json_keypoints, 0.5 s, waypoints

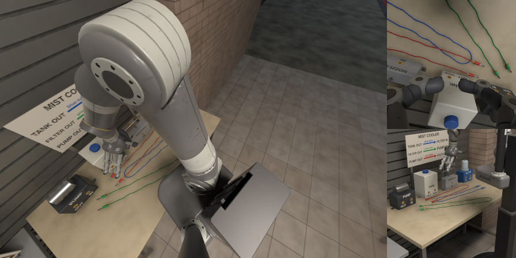R 433 188 273, 9 6 -99, -53 85 0, 21, tips 0 -24 158, 30 125 157, 0 21 160, -30 123 158. Base. Camera -10 109 917, 39 -37 -85, -68 -73 0
{"arm": {"points": [421.4, 181.4, 392.2, 443.5, 171.0, 272.9, 421.5, 205.9, 272.9], "thumb": [0.0, -23.6, 158.2], "index": [30.3, 124.6, 156.9], "middle": [0.0, 20.9, 160.0], "ring": [-30.3, 123.3, 158.3]}, "base": [0.0, 0.0, 0.000]}

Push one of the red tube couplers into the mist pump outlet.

{"arm": {"points": [438.4, 275.3, 278.4, 460.0, 274.6, 158.6, 420.6, 286.3, 158.5], "thumb": [0.0, -23.5, 158.2], "index": [30.3, 124.4, 156.9], "middle": [0.0, 21.2, 160.2], "ring": [-30.3, 124.9, 157.2]}}
